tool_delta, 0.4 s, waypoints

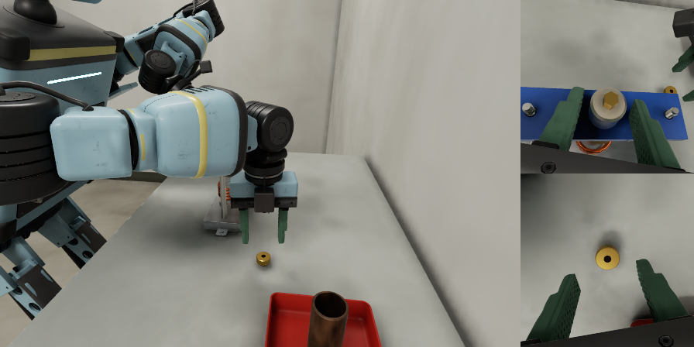R 8 333 450, 1 100 0, 100 -1 2, 55. L -73 205 640, 74 64 -21, -29 1 -96, 44. Base. Camera 1251, 0 42 91, 100 -1 0

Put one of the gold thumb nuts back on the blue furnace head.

R500500505 L502500496500500500515 B500500500
